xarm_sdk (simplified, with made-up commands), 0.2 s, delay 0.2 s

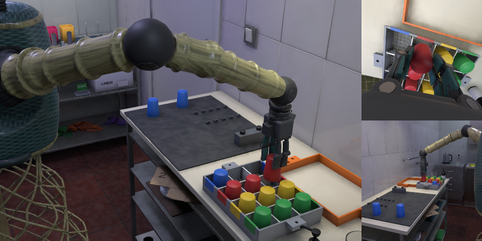R 839 -444 133, 0 0 -100, 21 -98 0, 45. Base. Camera 227 -1512 841, 25 87 -44, 96 -27 1
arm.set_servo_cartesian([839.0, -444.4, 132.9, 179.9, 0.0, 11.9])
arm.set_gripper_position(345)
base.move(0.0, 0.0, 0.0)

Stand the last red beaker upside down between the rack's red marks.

arm.set_servo_cartesian([839.1, -444.4, 102.9, 180.0, 0.0, 11.9])
arm.set_gripper_position(326)
base.move(0.2, 0.0, 0.0)
